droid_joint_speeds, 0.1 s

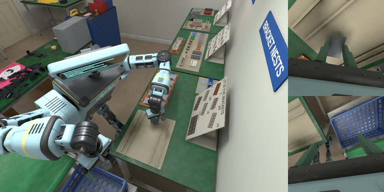R joints 6 134 39 102 130 -88 35, 456 -316 310, 1 0 -100, 1 -100 0, 110. L joints 133 31 -112 111 -85 72 39, 458 119 49, 0 0 -100, -62 -78 0, 36. Torso joints 369. Base. Camera 729 -397 923, -39 56 -73, 84 54 -3

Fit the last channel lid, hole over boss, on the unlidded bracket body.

[0.00, 0.00, 0.00, 0.00, 0.00, 0.00, 0.00, 0.00, 0.07, 0.58, -0.07, 0.57, -0.19, 0.04, -0.67, 0.70, 0.000, 0.000, 0.000, 0.00]
